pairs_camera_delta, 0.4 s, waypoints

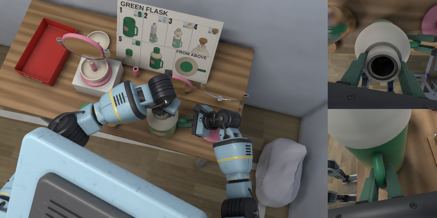R 73 53 1208, -72 8 69, 18 -94 29, 14. L -6 4 1093, -1 29 96, 89 43 -12, 55. Base. Camera 2024, 0 -29 -96

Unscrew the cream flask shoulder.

R: position x=-1 y=+0 z=+0 rotation rx=-0.3 ry=+0.0 rz=-0.1 grip=-13 | L: position x=+1 y=+0 z=+0 rotation rx=+1.1 ry=-14.4 rz=-48.3 grip=-10 | base forward=+0 left=+0 turn_left=+0.0
